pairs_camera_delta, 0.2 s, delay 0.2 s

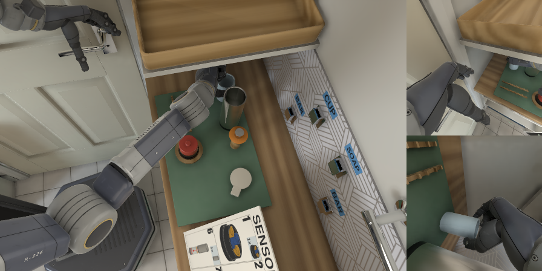R 61 -153 821, 69 -3 72, -38 -86 34, 30, tips 15 15 124, 15 76 125, 7 44 73, -10 40 66, -21 40 59. L -241 -204 661, 36 54 76, -49 80 -34, 96, tips 15 12 123, 21 -106 124, 4 -106 125, -13 -107 122, -28 -104 102. Base. Camera 786, 2 -37 -93

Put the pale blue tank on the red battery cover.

R: position x=-1 y=-1 z=-5 grip=-16 thumb thumb_x=+0 thumb_y=+13 thumb_z=-2 index index_x=+1 index_y=-11 index_z=-1 middle middle_x=+0 middle_y=+0 middle_z=-5 ring ring_x=+0 ring_y=+0 ring_z=-5 little little_x=+1 little_y=+0 little_z=-4 | L: position x=+0 y=+0 z=+0 | base forward=+0 left=+0 turn_left=+0.0
